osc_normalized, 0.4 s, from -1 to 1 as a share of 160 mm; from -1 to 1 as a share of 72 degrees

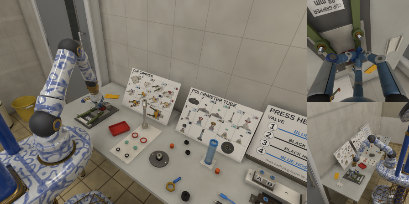R 498 294 857, 22 24 -95, 65 69 32, 6, tips 0 -14 145, 6 7 144, -7 7 143. Base. Camera -117 -667 1631, 66 49 -57, 61 -79 2

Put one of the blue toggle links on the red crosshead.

[0.000, 0.000, -0.059, -0.001, 0.004, 0.003, 1.00, 0.000, 0.000, 0.000, 0.000, 0.000, 0.000, 0.000, 0.000, 0.000, 0.000, 0.000, 0.000]
